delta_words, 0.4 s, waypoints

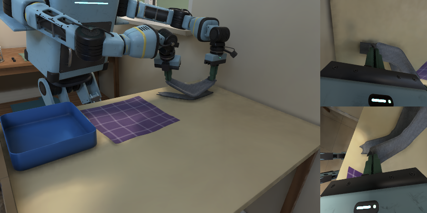R 58 337 1048, 12 91 40, 96 -1 -27, 2. L 281 342 1102, 0 100 0, -76 0 -65, 4. Base. Camera 1246, 2 42 91, 100 -5 0

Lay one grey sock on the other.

R left 1 down 47 away 20 tipaway 1 ccw 1 close 2 L left 1 down 47 away 25 ccw 1 close 4 B500500500
